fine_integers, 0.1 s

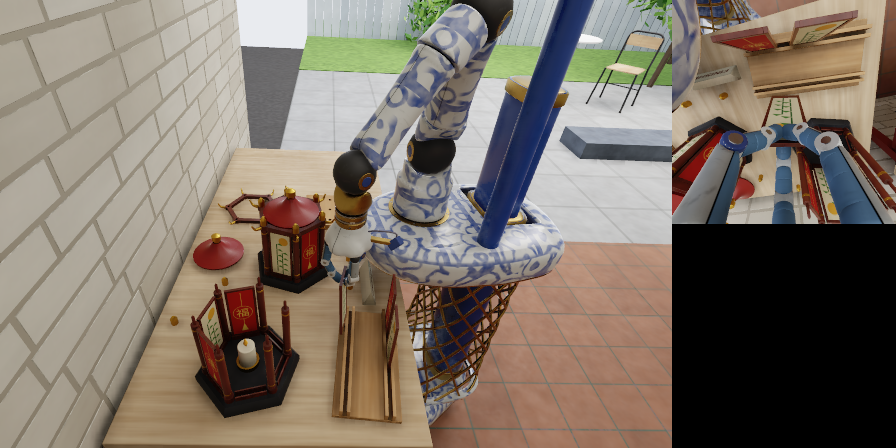R 300 225 201, 0 -1 -100, 79 62 -1, 3, tips 0 -9 146, 6 1 146, -11 6 147. Base. Camera 439 778 765, -16 -79 -60, -98 17 4
30049,22523,20127,13720,28169,-160,252,0,-912,14568,621,136,14562,-1085,579,14704,0,0,0

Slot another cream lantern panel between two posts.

32992,25536,21103,15859,26957,-338,0,0,-107,14176,-670,-175,13862,422,-403,13712,-4,3,-1
